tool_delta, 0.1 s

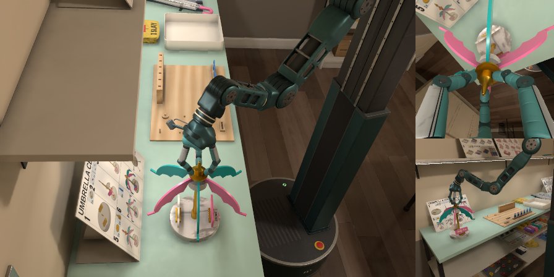R 40 899 741, 5 98 -20, 85 6 52, 34, tips 0 -25 152, 22 13 152, -21 12 152. Base. Camera 1183, 5 72 69, 100 -7 0

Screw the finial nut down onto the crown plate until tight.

R503500502500500500499t500501501i500499500m500500500 B500500500
